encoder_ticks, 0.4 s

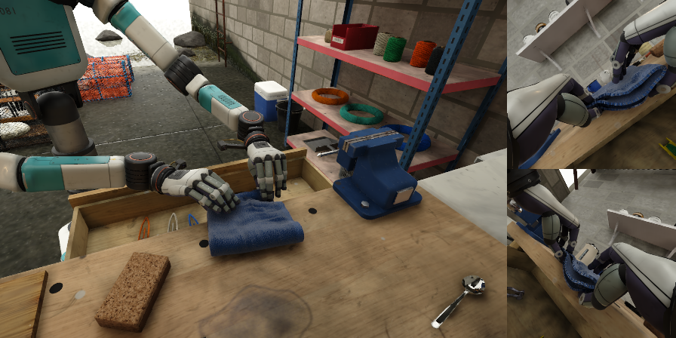R joints 35 17 -64 76 -63 -46 104, 646 0 171, 80 9 -59, 59 6 81, 47, tips 15 17 122, 21 79 123, 4 78 123, -12 79 120, -28 81 106. L joints 40 20 -37 56 125 -27 -93, 698 77 176, 52 -48 -71, -52 48 -71, 3, tips 21 -43 123, 22 -62 123, 10 -59 125, -13 -49 119, -28 -51 106. Torso joints 475. Camera 915 -318 566, -44 69 -58, 84 55 2
2445,2237,1318,2918,1333,1521,3232,47,15,17,122,21,79,123,4,78,123,-12,79,120,-28,81,106,2501,2278,1629,2680,3472,1744,995,3,21,-43,123,22,-62,123,10,-59,125,-13,-49,119,-28,-51,106,475

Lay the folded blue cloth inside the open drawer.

2460,2253,1317,2975,1457,1508,3127,45,15,18,121,21,77,123,4,77,122,-12,78,119,-27,80,107,2501,2278,1629,2681,3472,1744,995,0,22,-83,96,19,-35,113,5,-41,116,-13,-49,119,-28,-52,106,474
